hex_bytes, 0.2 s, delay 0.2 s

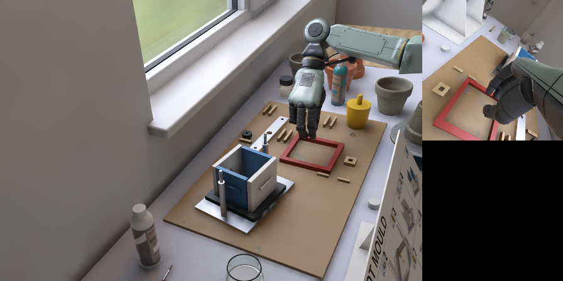R 231 636 994, 5 100 -6, -50 -2 -87, 23, tips 19 35 148, 31 77 150, 9 78 149, -13 48 80. Camera 1478, -4 55 84, 100 7 0

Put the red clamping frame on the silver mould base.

7FD7FC830800800800CA9800800800800800800800800800800800800
